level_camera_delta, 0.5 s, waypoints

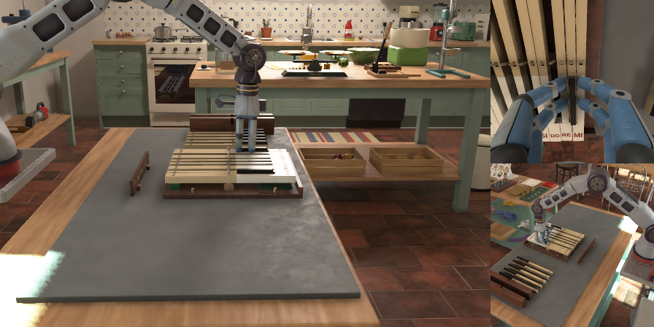R 3 391 1365, -3 100 0, -3 0 100, 16, tips 18 -16 147, 18 16 147, -18 16 146, -18 -15 146. Base. Camera 1286, 0 31 95, 100 -1 0

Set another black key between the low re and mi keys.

R505482574500501498500t500500500i500501500m500500500r500499500 B500500500
